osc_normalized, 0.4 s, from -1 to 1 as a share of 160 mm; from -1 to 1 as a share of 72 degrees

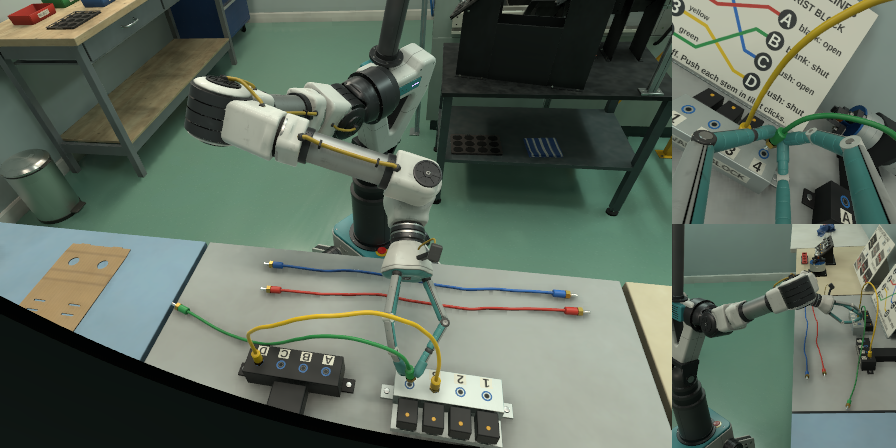R 625 -534 92, 61 -67 -42, -74 -67 0, 7, tips 0 -17 199, 2 4 195, -7 3 198. Base. Camera 814 -771 712, -58 42 -70, 65 76 -8

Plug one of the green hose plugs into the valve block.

[0.008, 0.014, -0.037, -0.041, 0.068, 0.000, 0.80, 0.000, 0.000, 0.000, 0.008, 0.000, 0.007, 0.000, 0.000, 0.000, 0.000, 0.000, 0.000]
